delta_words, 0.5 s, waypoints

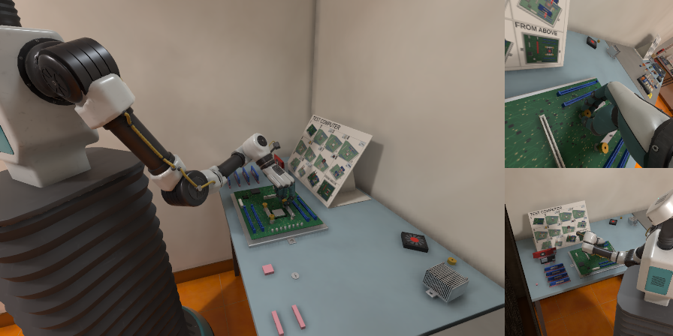R 92 455 727, 2 100 -1, 76 -2 -65, 9, tips 13 34 124, 24 57 125, 6 59 125, -10 43 56, -22 42 51. Base. Camera 510, -2 41 91, 100 6 0

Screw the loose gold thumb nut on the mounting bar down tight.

R left 1 up 1 near 1 tipnear 1 cw 10 open 8t501495500i500505500m500505501r500499500l500500500 B500500500
